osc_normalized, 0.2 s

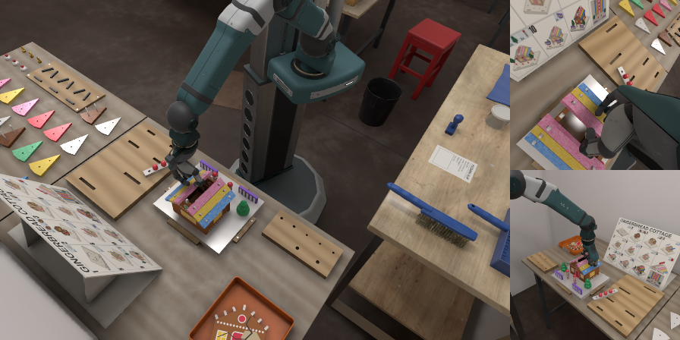R 250 -531 123, 56 22 -80, -72 -35 -60, 17, tips 17 24 107, 17 67 106, 7 44 64. Base. Camera 788 -723 941, -49 36 -79, 52 85 7

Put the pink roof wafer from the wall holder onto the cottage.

[-0.003, -0.003, 0.000, 0.000, 0.000, 0.000, 0.57, 0.002, 0.008, -0.001, -0.003, 0.016, 0.000, 0.000, -0.004, 0.021, 0.000, 0.000, 0.000]
